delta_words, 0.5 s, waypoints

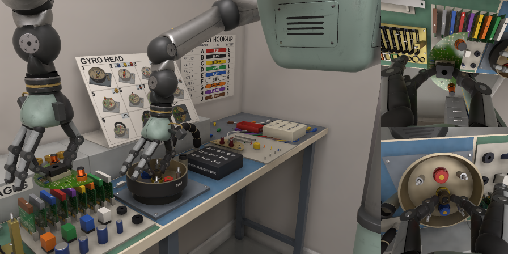R -91 347 785, -9 99 -9, -65 -13 -74, 20, tips 0 -20 144, 23 96 135, 0 18 146, -23 96 135. L -266 245 573, 1 100 1, 64 -1 76, 28, tips 0 24 144, 23 -77 145, 0 -22 146, -23 -80 145. Base. Camera 427, 0 28 96, 100 0 0

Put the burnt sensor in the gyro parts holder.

R right 12 up 53 away 11 ccw 1 close 14t500506498i500489507m500491497r500488508 L right 0 close 16t500486496i500500500m500523491r500500500 B500500500
